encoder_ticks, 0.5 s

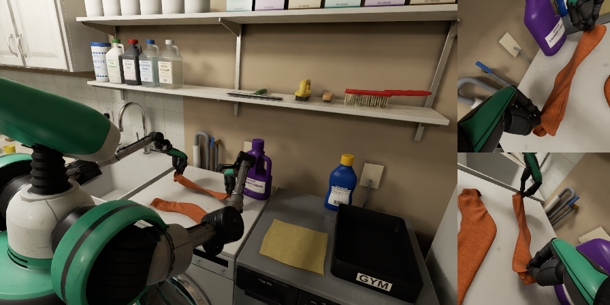R joints 73 9 -35 49 59 -76 -35, 677 -64 939, 0 0 -100, 57 82 0, 0, tips 14 44 123, 22 49 125, 4 51 126, -13 47 121, -28 49 110. L joints 74 31 -44 55 65 -68 -20, 698 241 941, 1 0 -100, -86 51 0, 0, tips 16 -39 124, 22 -51 126, 5 -48 126, -12 -47 122, -28 -49 110. Torso joints 243. Base. Camera -155 -549 1510, 80 48 -37, 52 -85 3
2884,2154,1645,2606,2719,1188,1646,0,14,44,123,22,49,125,4,51,126,-13,47,121,-28,49,110,2886,2395,1550,2679,2791,1272,1821,0,16,-39,124,22,-51,126,5,-48,126,-12,-47,122,-28,-49,110,243,0,0,2048

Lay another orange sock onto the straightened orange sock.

2903,2175,1667,2661,2782,1078,1569,0,22,84,97,17,24,112,5,36,118,-13,47,122,-28,49,110,2830,2528,1571,2949,2817,1196,1959,0,21,-82,98,18,-23,111,5,-34,118,-12,-47,122,-28,-50,110,244,0,0,2048
